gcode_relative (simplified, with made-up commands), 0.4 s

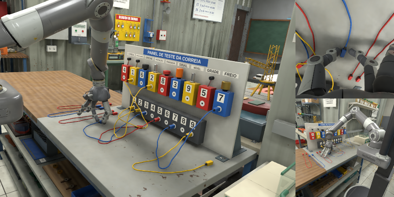R 574 171 24, 6 -4 -100, -26 97 -5, 22, tips 0 -24 176, 30 125 157, 0 21 178, -30 124 157. Base. Camera -18 -828 467, 65 71 -27, 75 -65 9

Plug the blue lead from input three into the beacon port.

G91 G1 X-0.4 Y-0.3 Z-4.4 A0.0 B0.0 C0.0 S9.7
M100 (thumb) 0.0 5.9 -0.1
M100 (middle) 0.0 -5.7 -0.3
